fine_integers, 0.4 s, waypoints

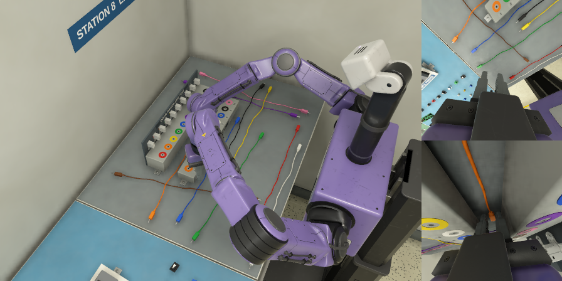R 623 -246 20, 14 -55 -82, 99 6 12, 20. L 439 159 232, 0 0 -100, -76 -64 0, 21. Base. Camera 149 740 1149, 27 -59 -76, -91 -42 0
62251,-24566,1967,18118,18561,-4287,2012,43940,15919,23214,-28475,13249,0,2115,0,0,0

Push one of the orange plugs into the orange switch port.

62299,-24236,2970,18294,18552,-3806,0,43936,15925,23209,-28474,13249,1,2115,-8,0,3
